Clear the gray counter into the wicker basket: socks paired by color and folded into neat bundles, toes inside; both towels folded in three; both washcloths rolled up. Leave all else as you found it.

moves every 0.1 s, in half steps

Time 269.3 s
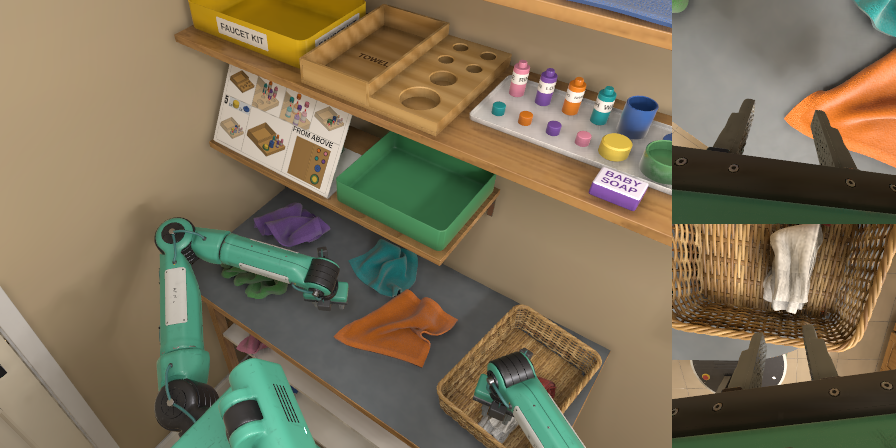C546 R581807396504600508589500454036e604752302 L484813481503595532599501488060e394754486

L439472561502478499500e441504487
L437472563502478500504e437504486
L437472563504480501500e444506486
L437472563504478499504e448508485
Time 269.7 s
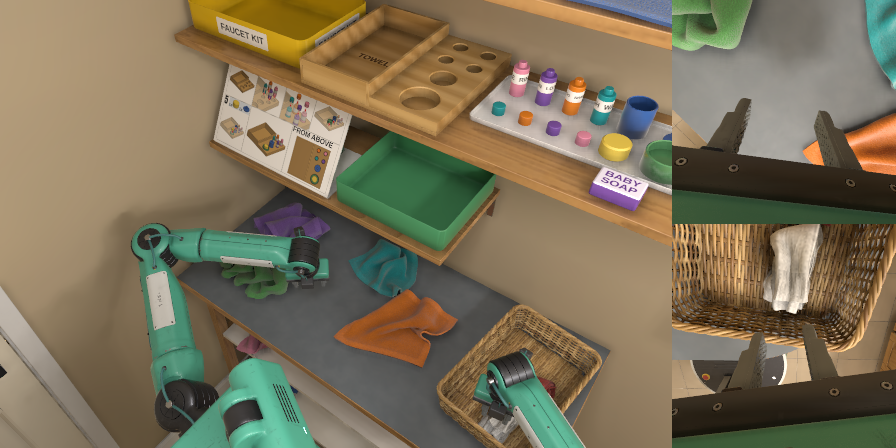C546 R581807396504600508589500454036e604752302 L471807495498594534600500504068e380756483

L437472561504478499500
L440474559504480501500
L446476552504482501500
L456478543504484499500
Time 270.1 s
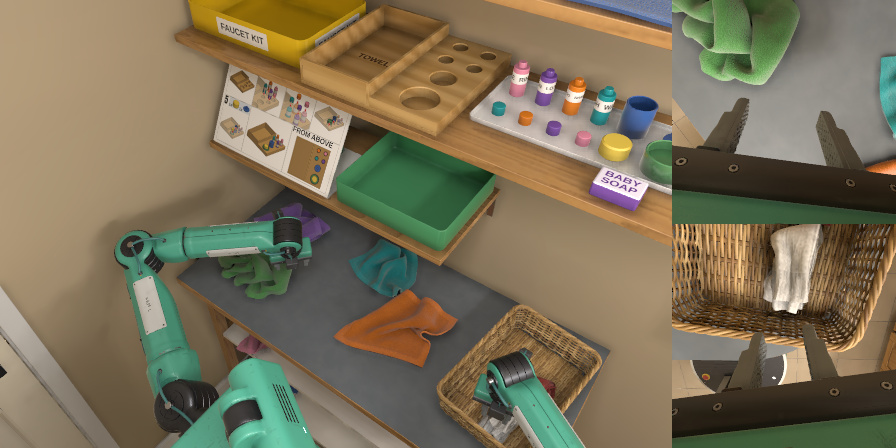C546 R581807396504600508589500454036e604752302 L458802507493593536598500519068e370758480

L476486523
L492496506502498500503
hold
hold
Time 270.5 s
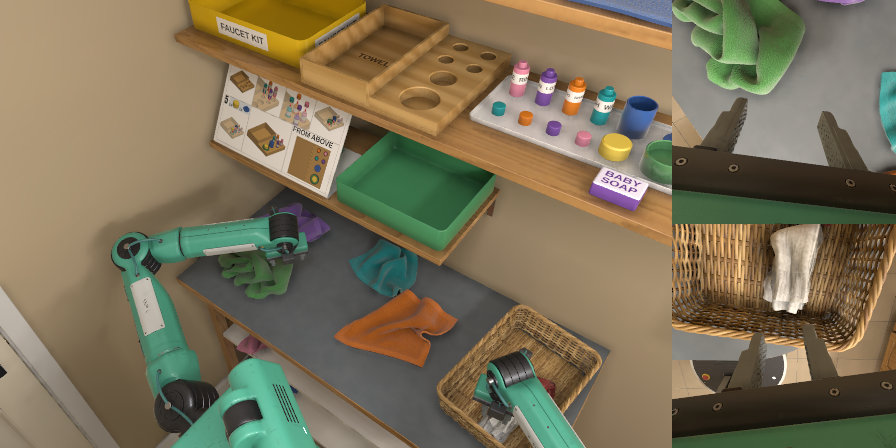C546 R581807396504600508589500454036e604752302 L456801509492593537598500522071e368759479

hold
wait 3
L501496496
hold
L500498498
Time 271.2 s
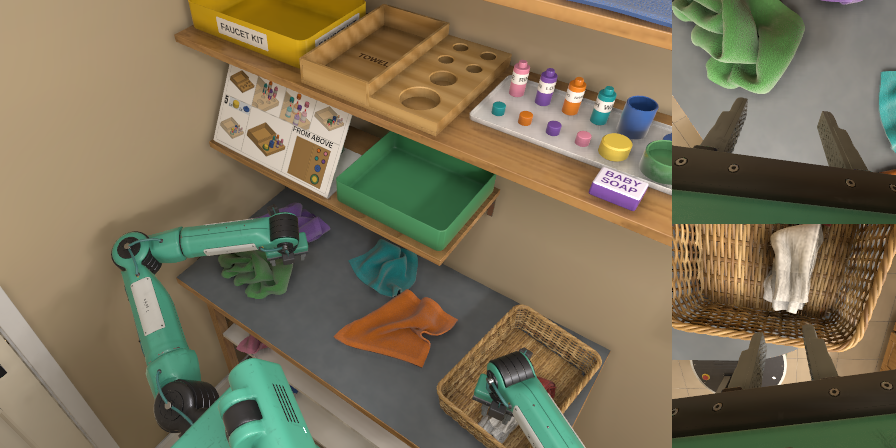C546 R581807396504600508589500454036e604752302 L457801509492593537598500521071e368759479

hold
hold
L491508510496506499503
L484520523492512500506
L478532530490516500500
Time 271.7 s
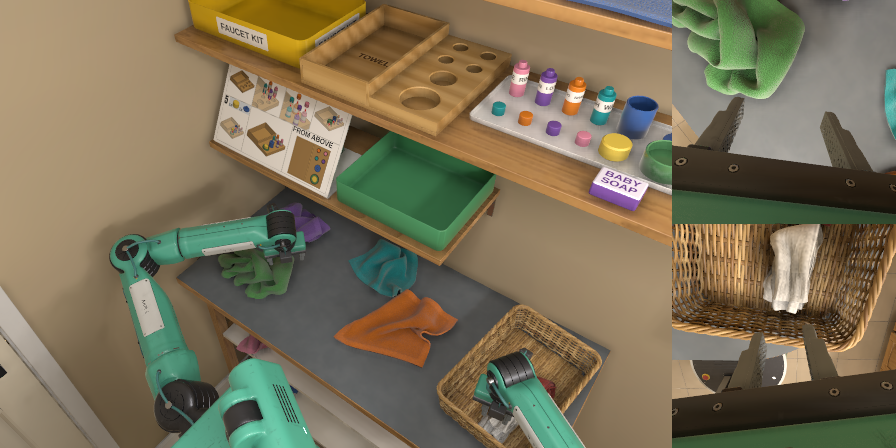C546 R581807396504600508589500454036e604752302 L455804513494594533599500516077e367761479

L477536533488520499504
L479540534488522499500
L482542532488522499504e488516497
L484542529488522499500e492512498
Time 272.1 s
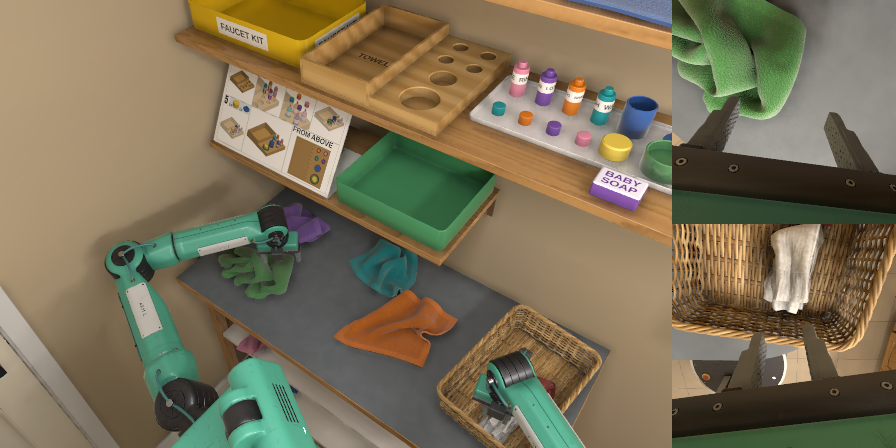C546 R581807396504600508589500454036e604752302 L450813520500597524600501499085e362766477

L486542530490520500500
L489546528490520500500
L492546525490520500500
L495540521492518500500
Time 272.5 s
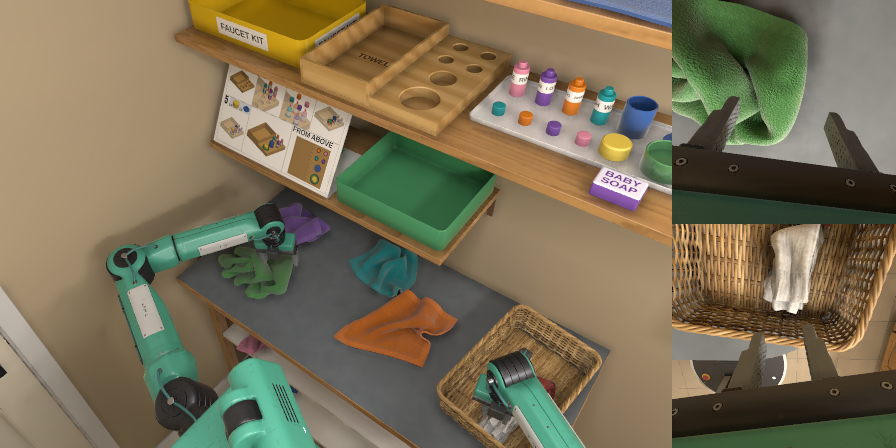C546 R581807396504600508589500454036e604752302 L448823526503599517599500485085e362769478

L498532516493514502500
L500518508496508501500
hold
L499498498
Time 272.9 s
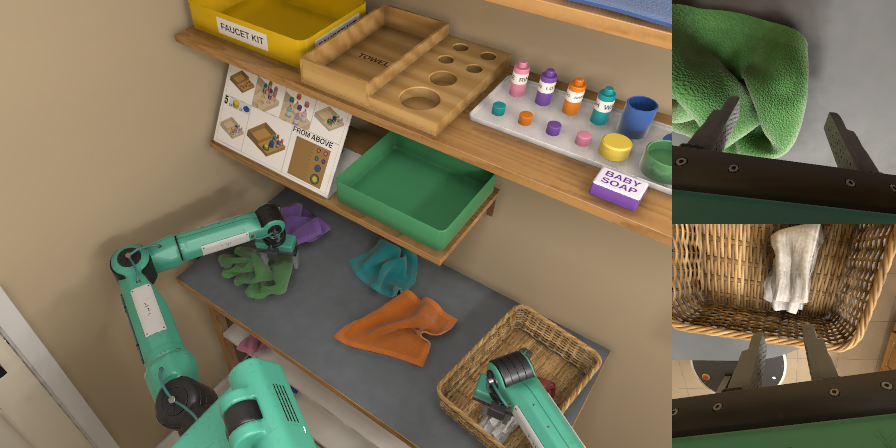C546 R581807397504600508589500454036e604752302 L448828528503599513598500479085e363770478

hold
L500498498500500500495
L500502500
L500506502
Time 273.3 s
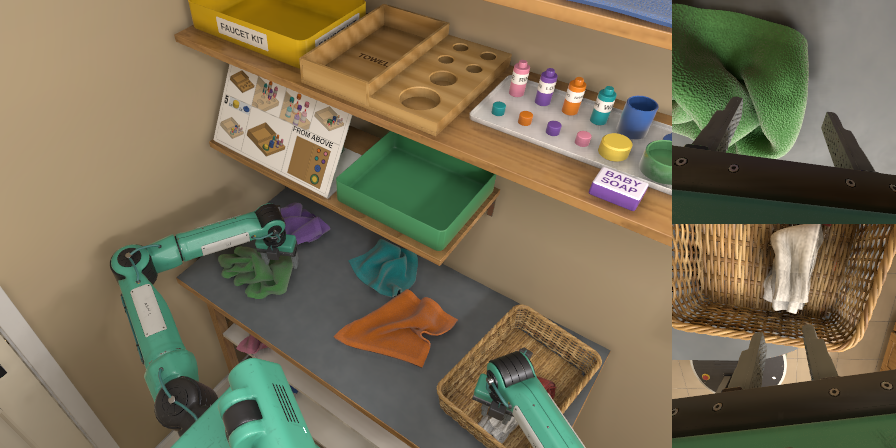C546 R581807396504600508589500454036e604752302 L448828528503599513598500479080e363770479

L500508502500500500494
L501508502
L501508502
L500508502
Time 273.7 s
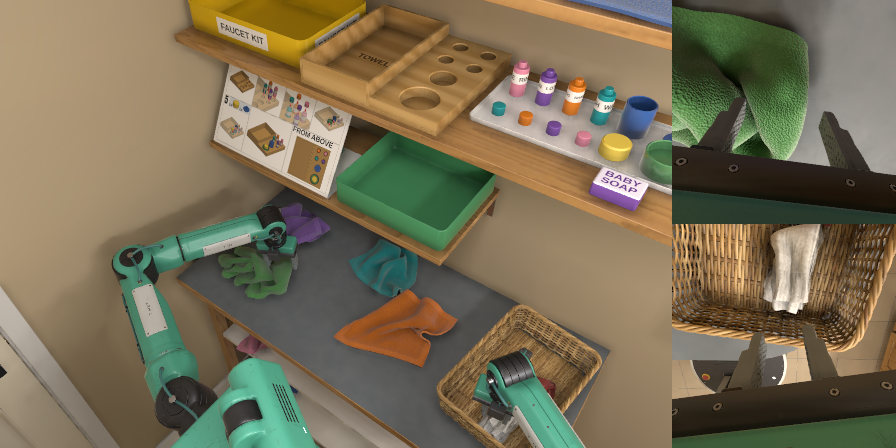C546 R581807396504600508589500454036e604752302 L448831529503599513598500478074e364771479

L500508502500500500495
L500508502
L500508500
L500510500
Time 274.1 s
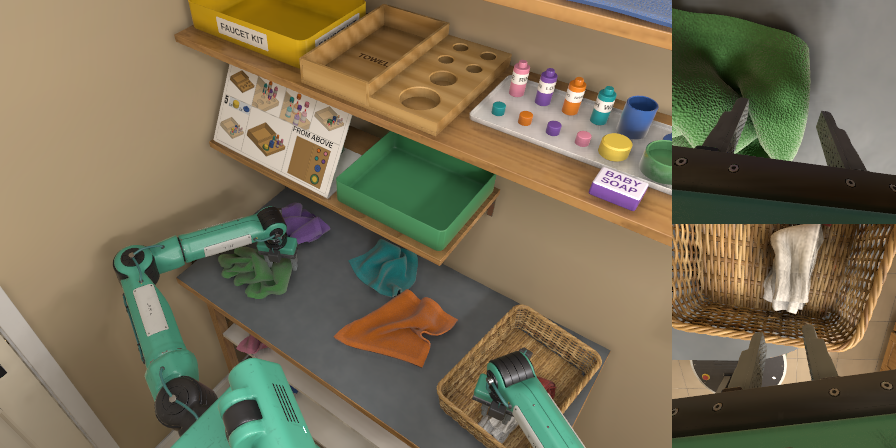C546 R581807396504600508589500454036e604752302 L448833530503599513598500478069e364772479

L500510498
L500508498
L499508498
L499508498
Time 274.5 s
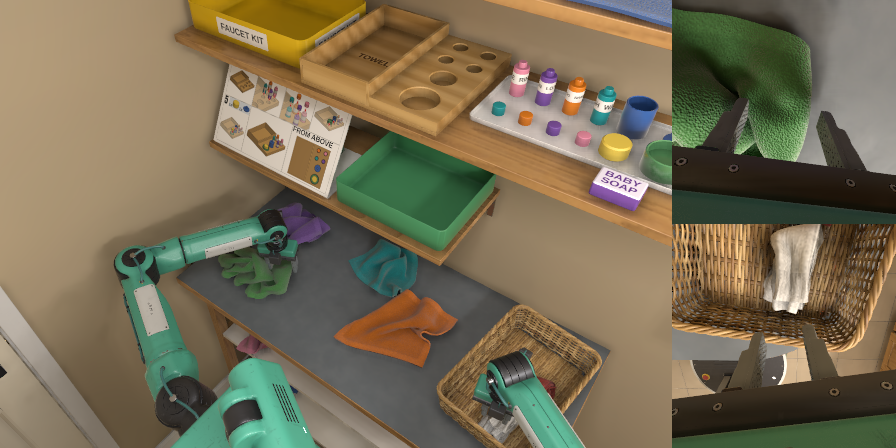C546 R581807396504600508589500454036e604752302 L448835530503599513598500478069e364772479

L499510498
L500510500
L500510500
L500510498
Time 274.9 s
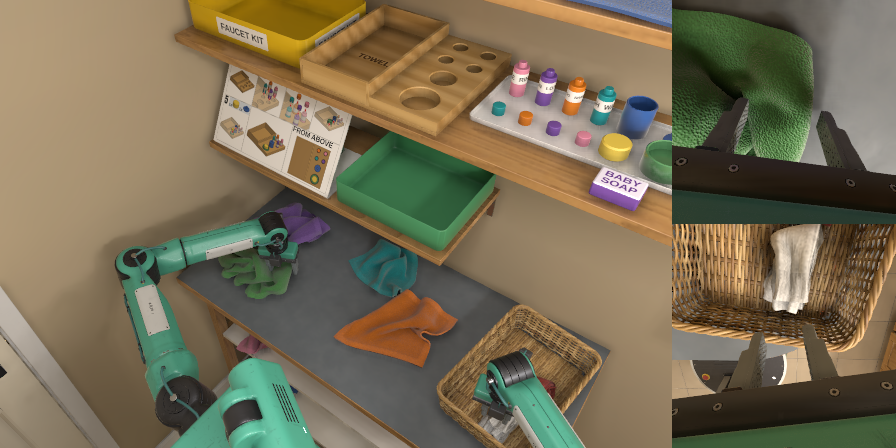C546 R581807396504600508589500454036e604752302 L449838530503599513598500478069e364773480

L499506498e504492501
Le504492501
hold
hold
hold
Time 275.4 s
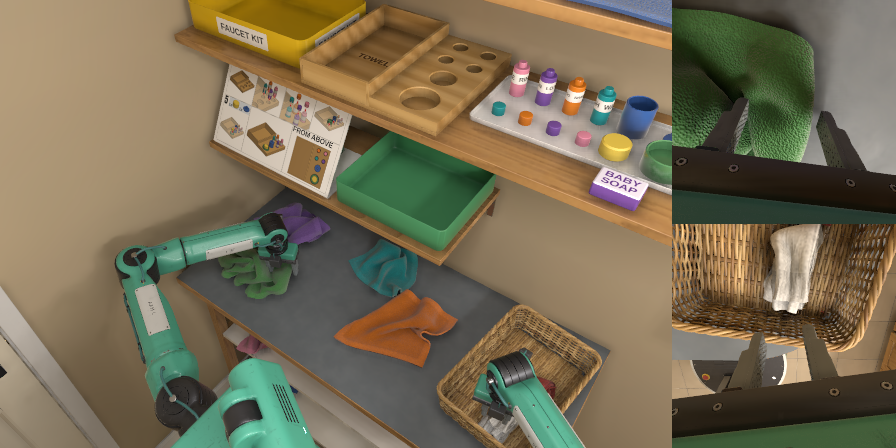C546 R581807396504600508589500454036e604752302 L448839530503599513598500478069e365772480

L500498498500500500462
hold
hold
hold
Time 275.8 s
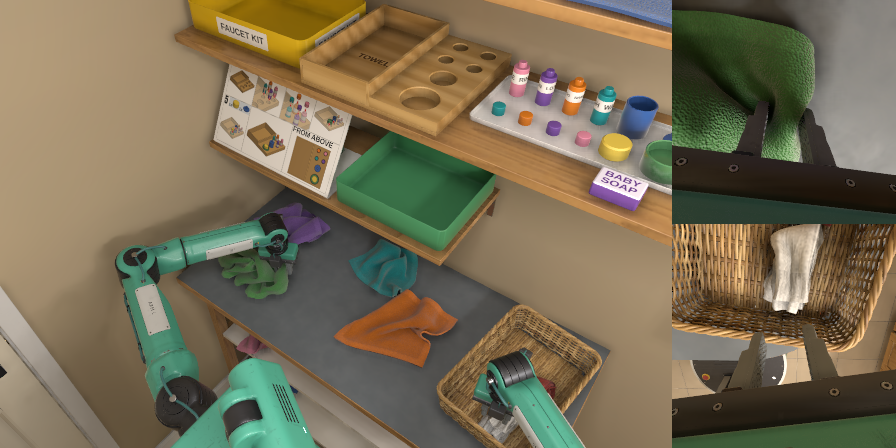C546 R581807396504600508589500454036e604752302 L448839530503599513598500478031e365772480

L499498498502500500497
hold
hold
L500498498500500500490
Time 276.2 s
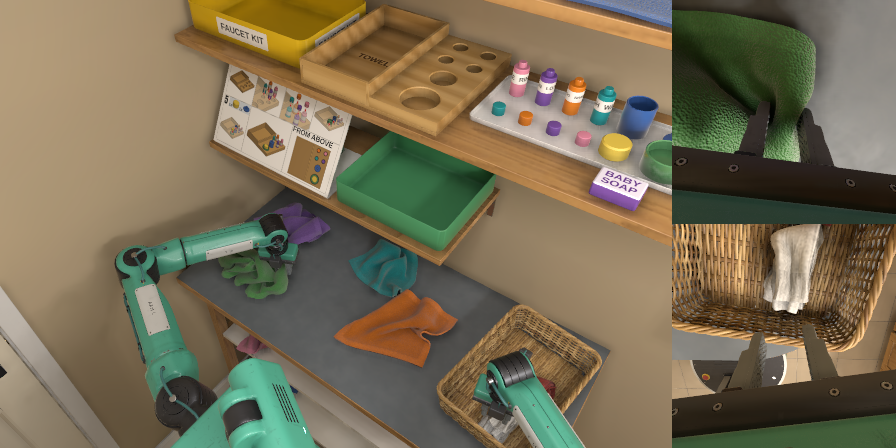C546 R581807396504600508589500454036e604752302 L448839530503599513598500478028e364772480

L500498498500500500490
L500498498500500500491
L499498498500500500491
L499498498500500500491
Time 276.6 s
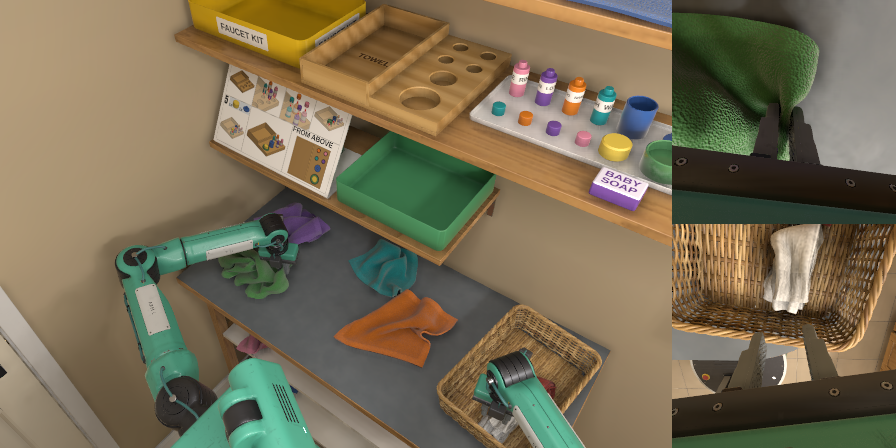C546 R581807396504600508589500454036e604752302 L449839530503599513598500478011e365772480

L499498498500500500495
hold
hold
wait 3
L498488491502500499500
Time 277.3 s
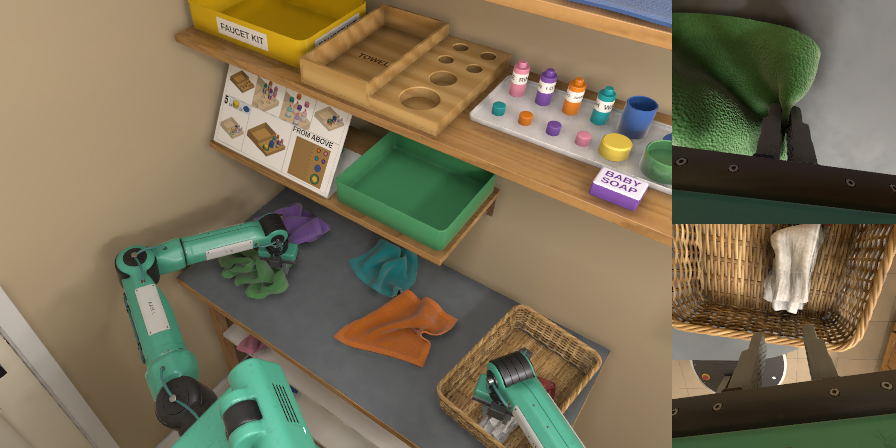C546 R581807396504600508589500454036e604752302 L448839530503599513598500478007e365772480

L498476483
L496464476504502499500
L495458472504504499500
L496450466505504497500
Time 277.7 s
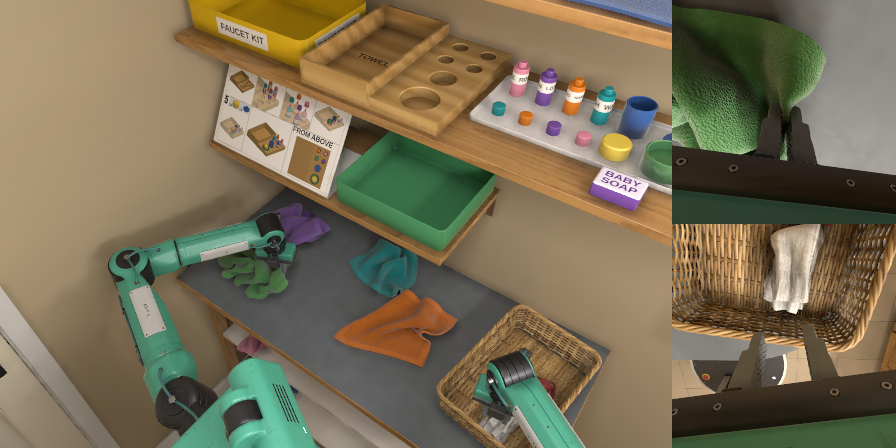C546 R581807396504600508589500454036e604752302 L448833526504599516597500477007e361772477

L497446464507504498500
L499444465507506498500
L501440463507508498500
L503440464509508498500
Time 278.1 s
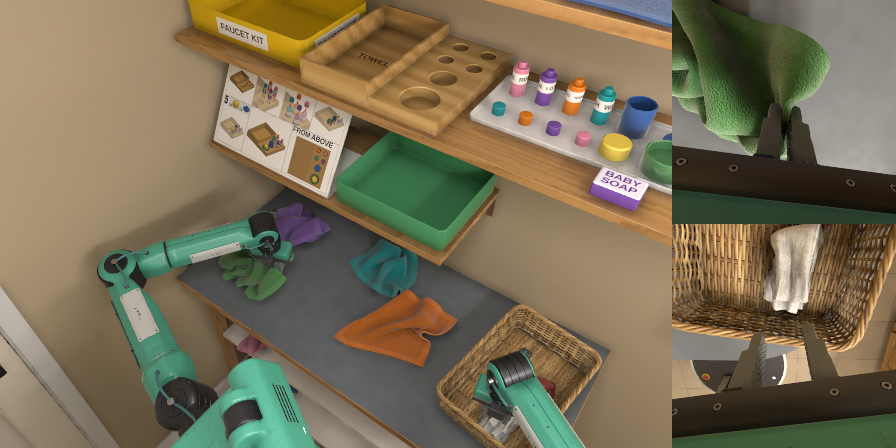C546 R581807396504600508589500454036e604752302 L448820518507598521596499473007e356771474

L503440464511510497500
L503440464511510497500
L504440466509510496500e492484492
L506438467509512496500
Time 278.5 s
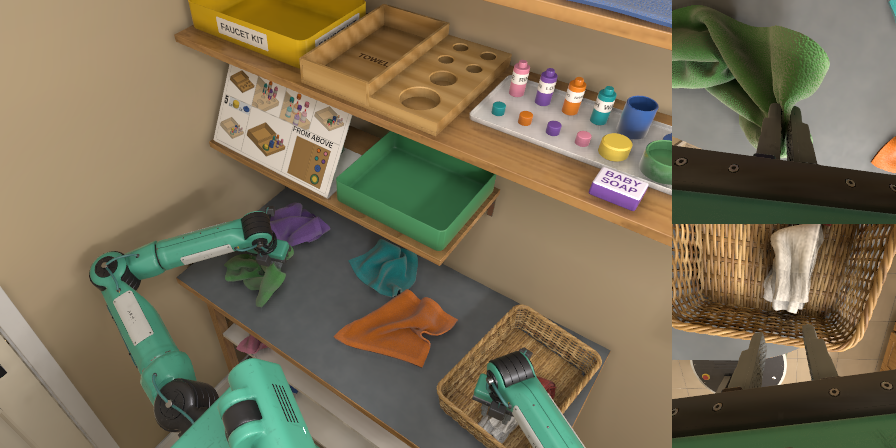C546 R581807396504600508589500454036e604752302 L448808512511596527594499467007e353769472

L509438465511512497500
L511440466511510497500
L512440468512510495500
L516440469510512494500
